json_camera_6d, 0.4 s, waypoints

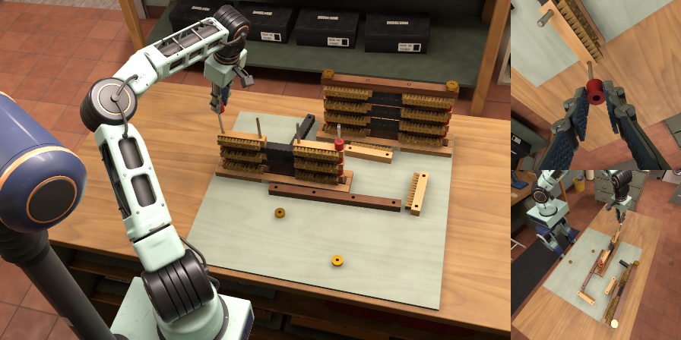R -93 -179 1501, -14 51 85, -55 67 -49, 22. Base. Camera 2131, -11 -64 -76
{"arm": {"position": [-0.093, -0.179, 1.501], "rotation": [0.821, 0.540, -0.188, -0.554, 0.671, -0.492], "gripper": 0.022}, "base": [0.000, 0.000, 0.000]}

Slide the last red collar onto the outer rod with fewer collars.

{"arm": {"position": [-0.100, -0.184, 1.517], "rotation": [0.821, 0.539, -0.187, -0.554, 0.672, -0.491], "gripper": 0.000}, "base": [0.000, 0.000, 0.000]}
